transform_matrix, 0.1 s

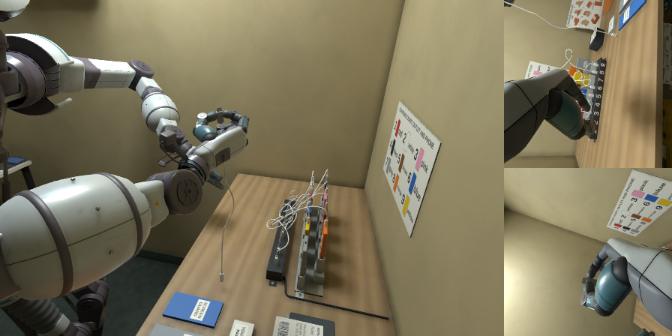R 601 -111 531, -14 94 30, 99 14 -1, 2, tips 24 42 133, 27 74 136, 9 55 80. L 580 214 159, 63 15 -76, -42 89 -17, 10, tips 21 -37 153, 23 -80 154, 9 -55 92. Base. Camera 613 -796 718, 9 90 -44, 100 -9 2
right matrix: 0.051 0.989 -0.135 0.601 -0.299 0.144 0.943 -0.111 0.953 -0.008 0.303 0.531; gripper: 0.002; thumb: 0.024 0.042 0.133; index: 0.027 0.074 0.136; middle: 0.009 0.055 0.080
left matrix: -0.653 -0.418 0.632 0.580 -0.426 0.892 0.149 0.214 -0.626 -0.172 -0.760 0.159; gripper: 0.010; thumb: 0.021 -0.037 0.153; index: 0.023 -0.080 0.154; middle: 0.009 -0.055 0.092
base: 0.000 0.000 0.000

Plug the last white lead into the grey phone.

right matrix: 0.054 0.988 -0.144 0.600 -0.299 0.153 0.942 -0.107 0.953 -0.008 0.304 0.520; gripper: 0.000; thumb: 0.025 0.046 0.132; index: 0.028 0.071 0.135; middle: 0.008 0.055 0.080
left matrix: -0.657 -0.410 0.633 0.577 -0.421 0.896 0.144 0.203 -0.626 -0.172 -0.761 0.159; thumb: 0.021 -0.036 0.153
